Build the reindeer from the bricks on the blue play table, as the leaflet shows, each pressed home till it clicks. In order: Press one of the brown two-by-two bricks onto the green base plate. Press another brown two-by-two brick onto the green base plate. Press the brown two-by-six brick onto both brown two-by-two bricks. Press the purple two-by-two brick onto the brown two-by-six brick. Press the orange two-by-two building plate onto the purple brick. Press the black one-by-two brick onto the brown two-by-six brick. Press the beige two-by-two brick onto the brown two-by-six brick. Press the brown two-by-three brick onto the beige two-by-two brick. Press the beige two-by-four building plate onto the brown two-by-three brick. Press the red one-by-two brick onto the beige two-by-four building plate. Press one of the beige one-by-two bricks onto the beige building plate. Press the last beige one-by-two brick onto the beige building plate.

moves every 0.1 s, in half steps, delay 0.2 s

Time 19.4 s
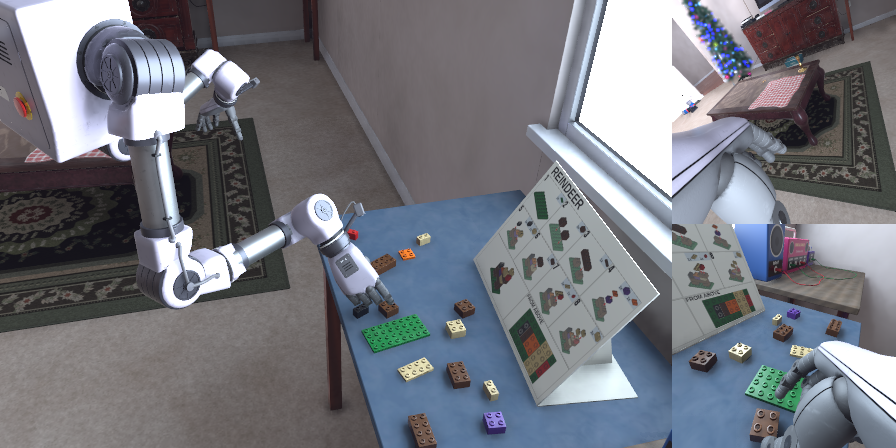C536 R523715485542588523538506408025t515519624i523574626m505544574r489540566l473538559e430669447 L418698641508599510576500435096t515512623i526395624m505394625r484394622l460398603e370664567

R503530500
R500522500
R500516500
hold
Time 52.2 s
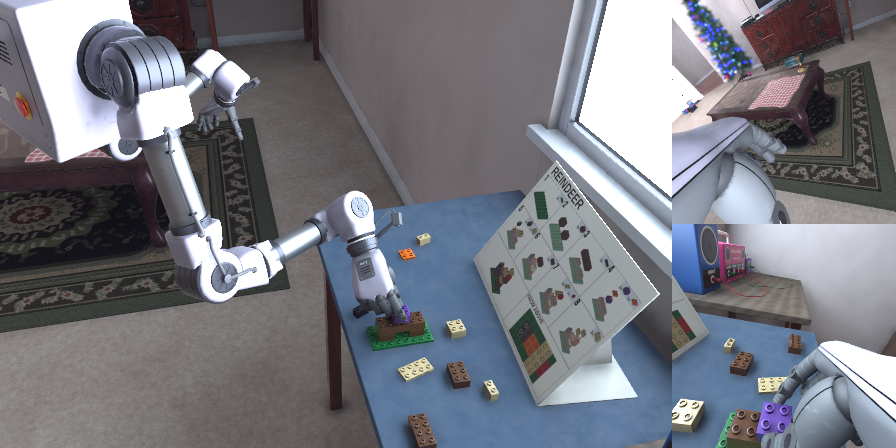C536 R530711468544590498499498400017t516522624i522562626m505545563r488543556l472541550e443667446 L418698641508599510576500435096t515512623i526395624m505394625r484394622l460398603e370664567

R498504496513500492500
R498508499
R497512500
R494514501
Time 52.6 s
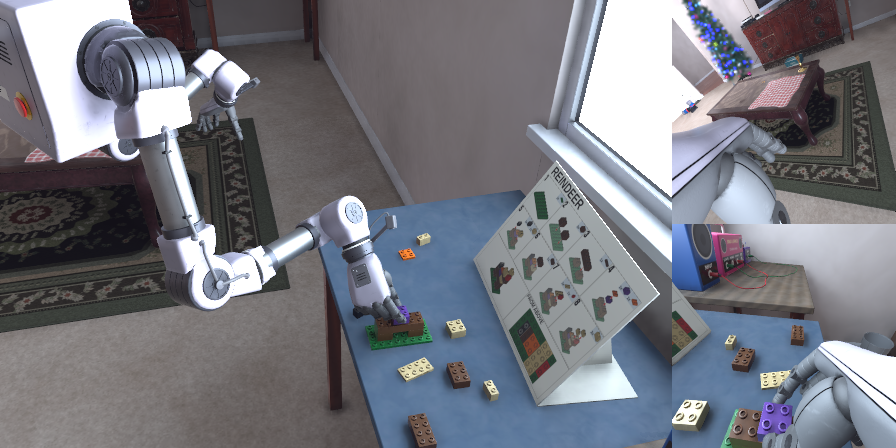C536 R529712468550586507499509400016t515522624i522562626m505545563r488543556l472541550e441665441 L418698641508599510576500435096t515512623i526395624m505394625r484394622l460398603e370664568

R493518500
R493518500
R492520501
R492520501
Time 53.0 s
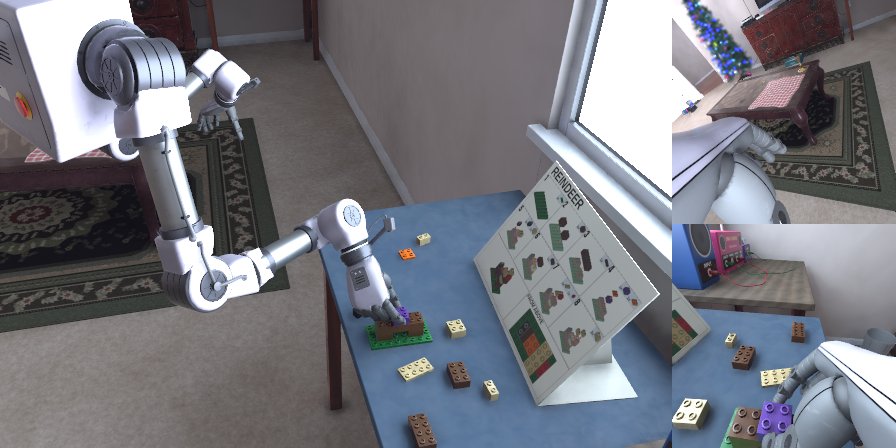C536 R529713468550586507499509400017t515522624i522562626m505545563r488543556l472541550e440666441 L418698641508599510576500435096t515512623i526395624m505394625r484394622l460398603e370664567

R493518500t502525493
R497510500
R502500501
R502500501
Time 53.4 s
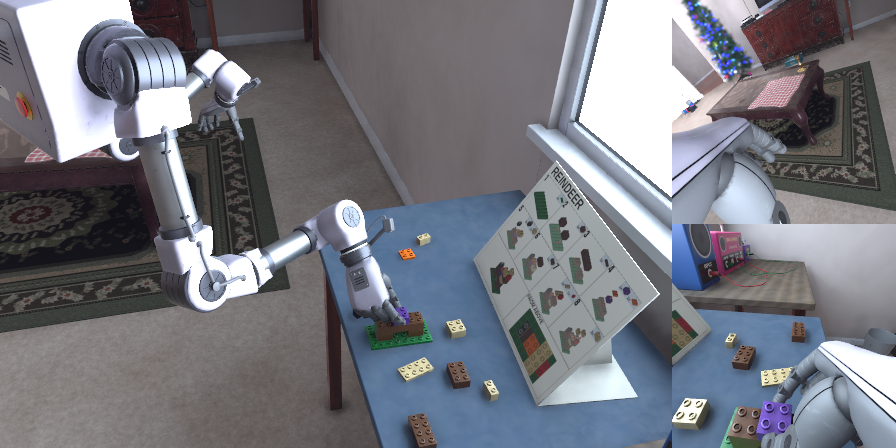C536 R529713468551586507499509400017t516522624i522562626m505545563r488543556l472541550e440666441 L418698641508599510576500435096t515512623i526395624m505394625r484394622l460398603e370664567

hold
hold
hold
R500502500500500500500t503519495i499482493
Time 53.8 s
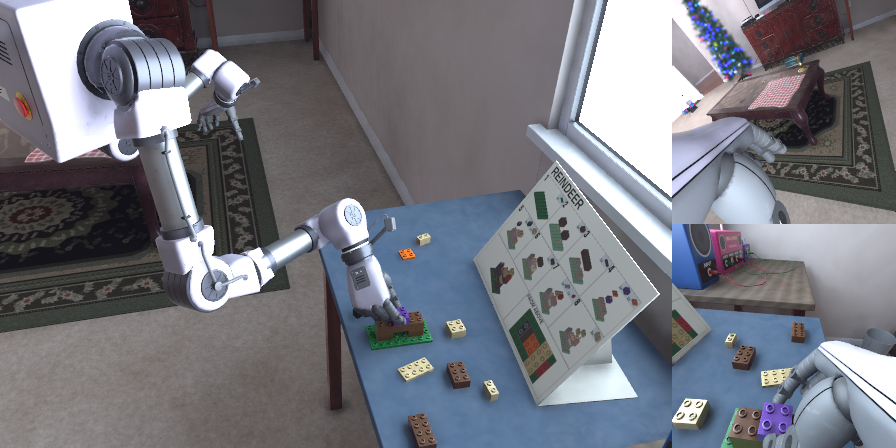C536 R529713468550586507499509400017t514522624i522562626m505545563r488543556l472541550e441666441 L418698641508599510576500435096t515512623i526395624m505394625r484394622l460398603e370665567

Rt502512499i499494499m500500502
Rt502491503i502519503m500499505r500499503l500499502
Rt501475501i503530502m500498508r500497506l500499504
Rt500468498i504538498m500499509r500499507l501497506
Rt500474497i503527497r500499506l500499506
Rt500486497i502515497m500501504r500499505
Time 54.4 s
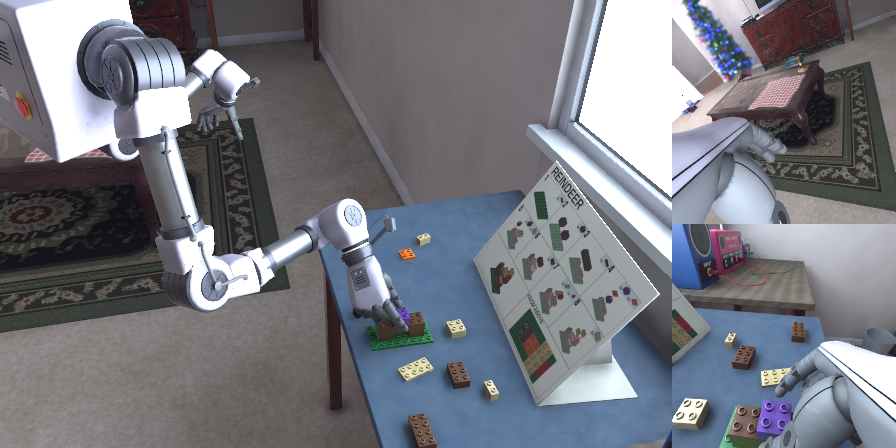C536 R529713468550586507499509400050t515502626i524590628m505543570r489541561l473539554e441666441 L418698641508599510576500435096t515512623i526395624m505394625r484394622l460398603e370664567

Rr500499503l500500503
Rm500500501l500499502
hold
R502492501t500508501i499494501
R502480501t500512501i499491501
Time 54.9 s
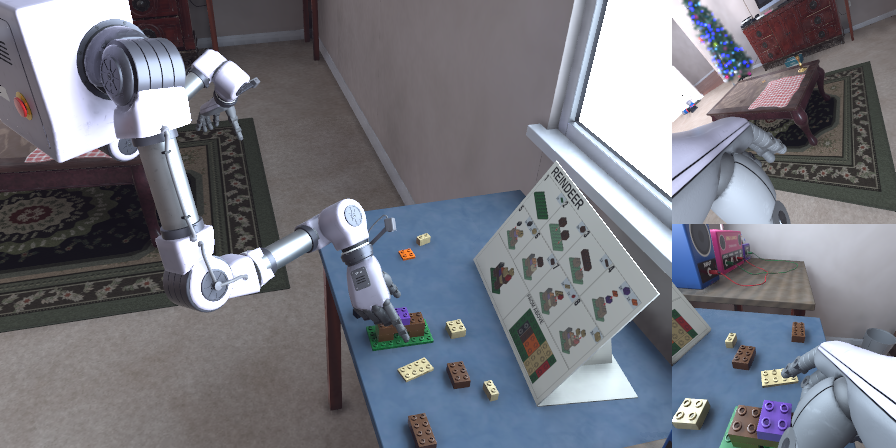C536 R529713468550586507499509400071t515488623i526605625m505544574r489540566l473538559e441666441 L418698641508599510576500435096t515512623i526395624m505394625r484394622l460398603e370664567

R502470501t500514501i499489500
R500462503500498500500t500512496i499490499
R503464512499488502500t500511491i499490494
R506474529498474506500t500511487i499489490
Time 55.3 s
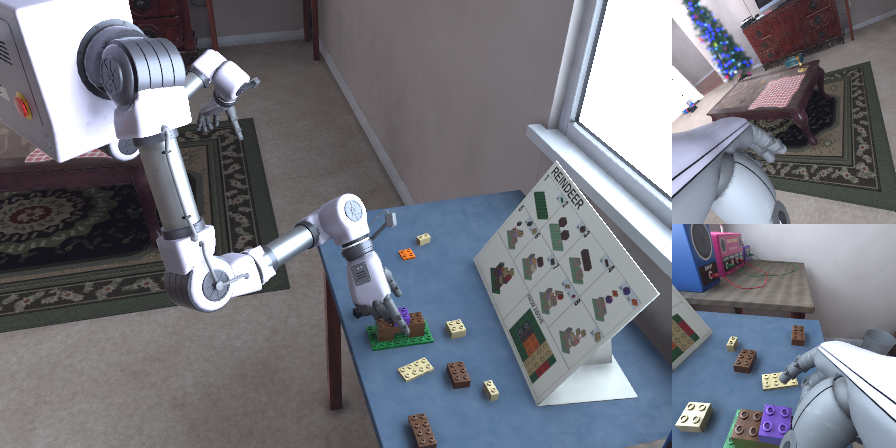C536 R529707469550586508500509400050t515503624i525592625m505544575r489540566l473538560e443665439 L418698641508599510576500435096t515512623i526395624m505394625r484394622l460398603e370664567

R510486547497460510500t500510487i499490486
R512496558495452511500t500504493i499490489
R512504561495448511500t500504496i500497494
R512510561493446510500t500499500i500501500
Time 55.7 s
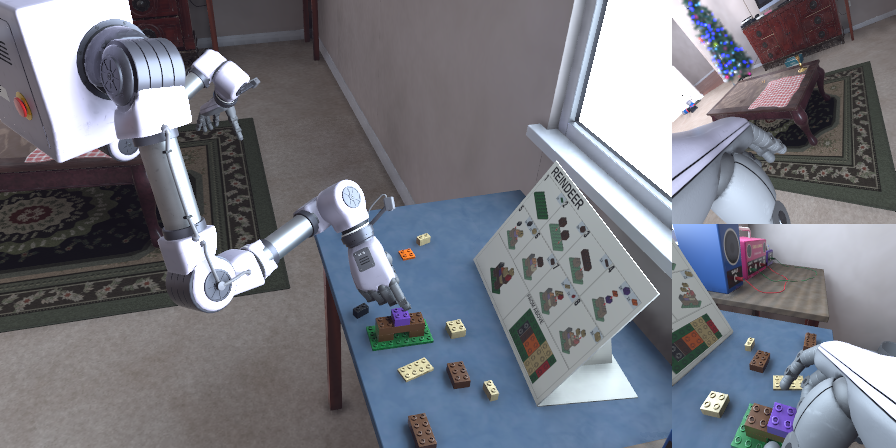C536 R531703478541590517525507404030t515516609i524578611m505544575r489540566l473538560e443666442 L418698641508599510576500435096t515512623i526395624m505394625r484394622l460398603e370664567

R514512562493446510500t500505499i500497499m500500499r500500499l500500499
R514514562492446507500t500502500i500498500m500500499r500500501l500500501
R514518562492446507500i500497499m500500499l500500501
R513520564491446506500m500500501r500500501l500500501
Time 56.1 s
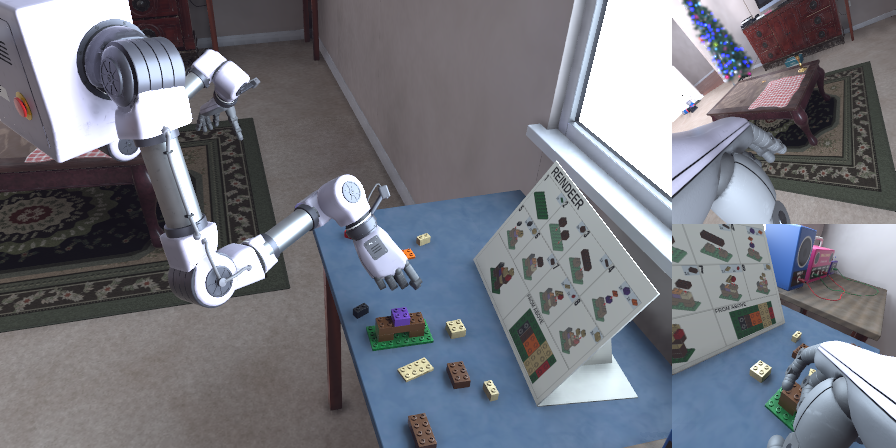C536 R533706492525593525561505421026t515518609i523575610m505544574r489540566l473538559e443667447 L418698641508599510576500435096t515512623i526395624m505394625r484394622l460398603e370664567

R513520564489448505500m500500501
R513520564489448505500l500500499
R514520565489446505500
R513522564489446502500
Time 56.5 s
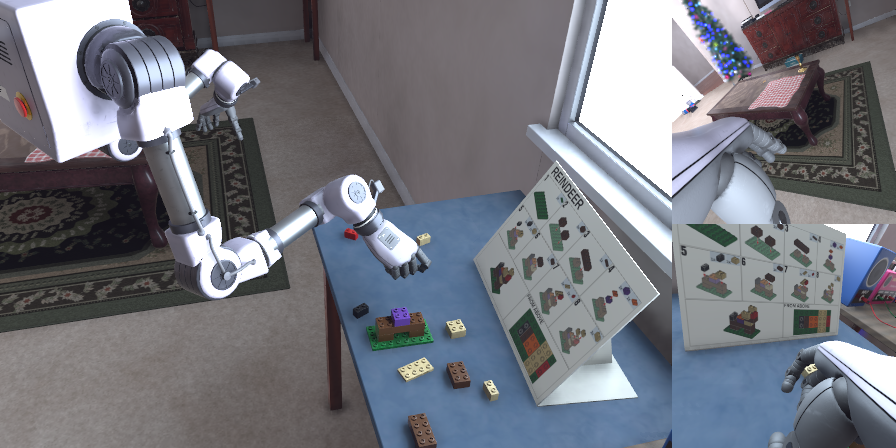C536 R535710504513596525584503446026t515519609i523574610m505544574r489540567l473538560e444669455 L418698641508599510576500435096t515512623i526395624m505394625r484394622l460398603e370664567

R511524565487446501500
R511522565488446499500
R511520563488450499500
R509518552491458498500
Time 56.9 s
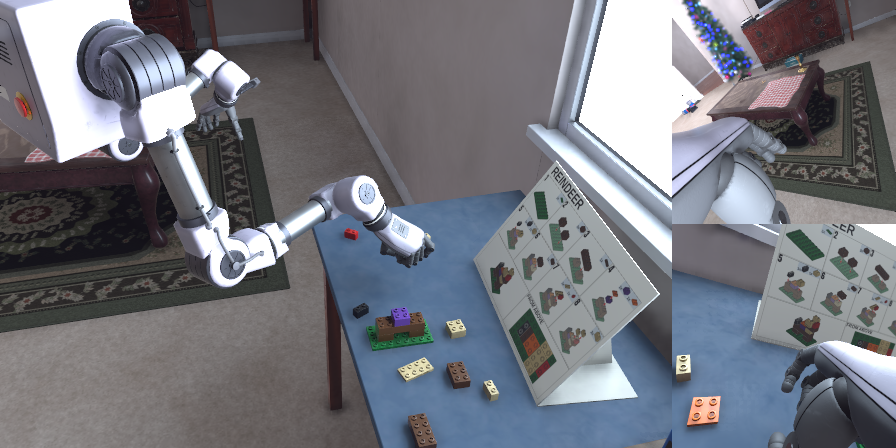C536 R538715518502598519598502483026t515519609i523574610m505544575r489540567l473538559e447669464 L418698641508599510576500435096t515512623i526395624m505394625r484394622l460398603e370664567

R506514536494468498500
R502512524497478498500
R502506514498488499500
hold
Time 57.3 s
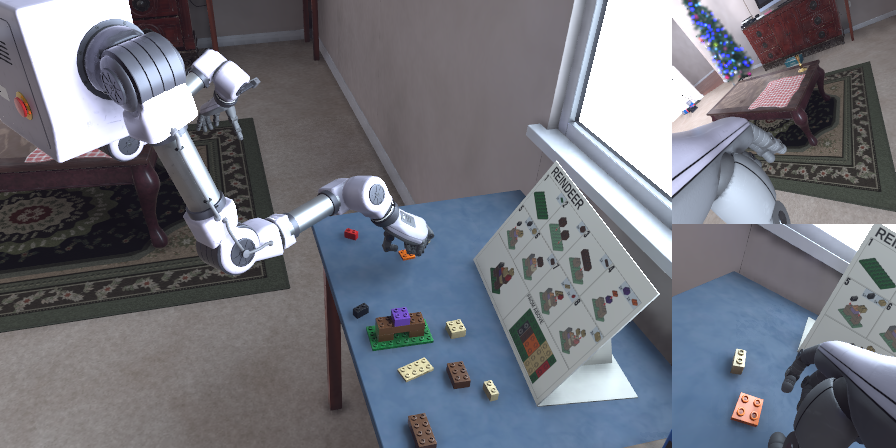C536 R539719527498599513599500511026t515519609i523574610m505544575r489540567l473538559e450668470 L418698641508599510576500435096t515512623i526395624m505394625r484394622l460398603e370664567

hold
hold
R503506510
R505514521
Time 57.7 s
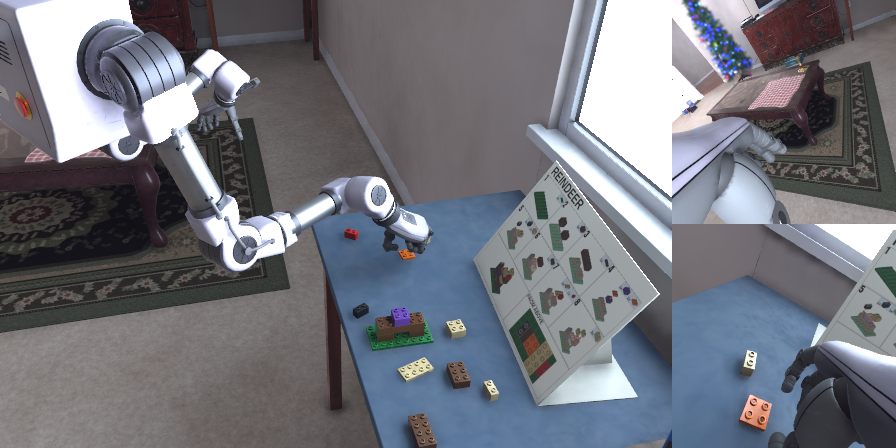C536 R539719529498599512599500515026t515519609i523574610m505544575r489540567l473538559e450668471 L418698641508599510576500435096t515512623i526395624m505394625r484394622l460398603e370664567

R504524525
R502534521
R502536511
R502532504
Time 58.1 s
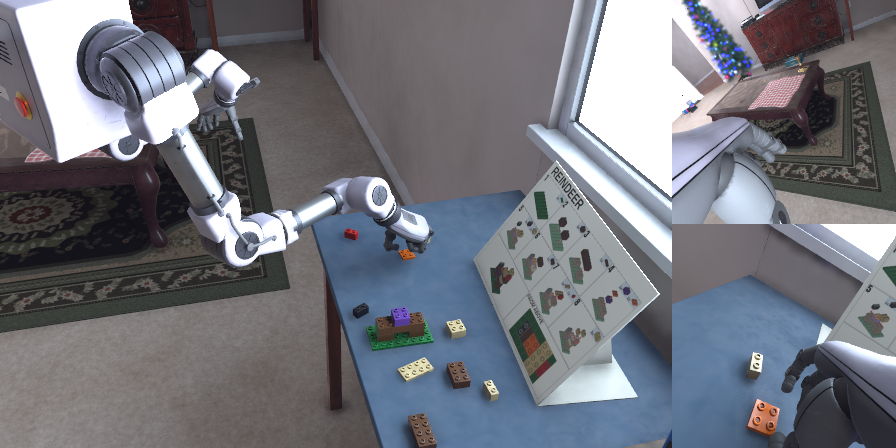C536 R540723533498599512599500515026t515519609i523574610m505544575r489540567l473538559e451668476 L418698641508599510576500435096t515512623i526395624m505394625r484394622l460398603e370664567

R500522500
R500514500
hold
hold
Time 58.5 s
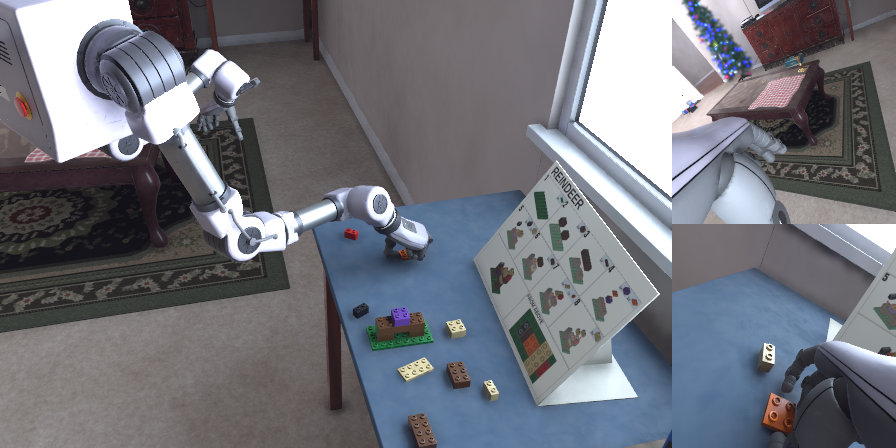C536 R540729534498599512599500515026t515519609i523574610m505544575r489540567l473538559e451667477 L418698641508599510576500435096t515512623i526395624m505394625r484394622l460398603e370664567

hold
Rt500504500i500497500
Rt500506500i499495500
hold
Ri500495500
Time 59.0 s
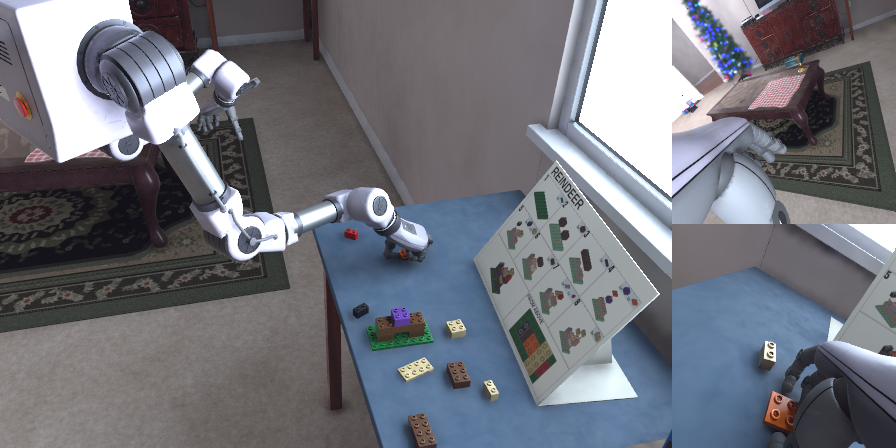C536 R540729534498599512599500515022t515521609i523572610m505544575r489540567l473538559e451667478 L418698641508599510576500435096t515512623i526395624m505394625r484394622l460398603e370664567

Ri500495500
Rt500501500i500495500
Rt500498500i500499500
Rt500501499i500498498m500500498r500500498l500500499
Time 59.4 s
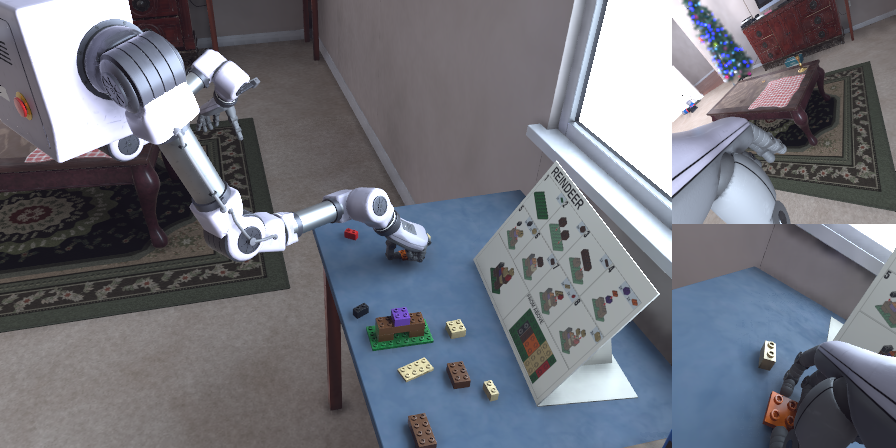C536 R540729534498599512599500515017t515524609i523567610m505544575r489540567l473538559e451667478 L418698641508599510576500435096t515512623i526395624m505394625r484394622l460398603e370664567

Rt501502499i500498498m500500497r500500497l500500497
Rt501505499i500496499
Rm500500497r500500497
Rt500504499m500500497r500500497l500500498
R500498500i500496499m500500497l500500498
